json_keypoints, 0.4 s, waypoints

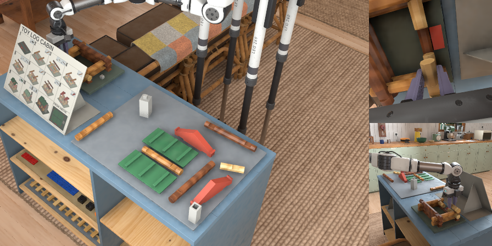R 714 -480 87, 0 2 -100, 100 5 0, 25. Base. Camera 1653 1036 1360, -55 -46 -70, -67 74 5
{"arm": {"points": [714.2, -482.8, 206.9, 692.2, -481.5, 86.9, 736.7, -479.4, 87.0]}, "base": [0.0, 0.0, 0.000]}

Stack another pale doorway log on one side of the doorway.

{"arm": {"points": [714.6, -482.3, 191.3, 704.7, -480.4, 71.3, 724.7, -479.5, 71.4]}}
